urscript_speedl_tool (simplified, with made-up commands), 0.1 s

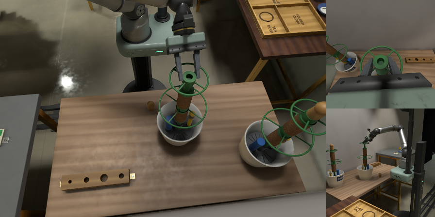R 87 505 369, 15 61 -78, -98 0 -19, 42. Camera 980, 1 89 45, 100 -1 0

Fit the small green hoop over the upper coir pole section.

speedl(in_tool([-0.049, 0.005, 0.042, 0.00, 0.00, 0.00]), a=5)
rq_move(180)
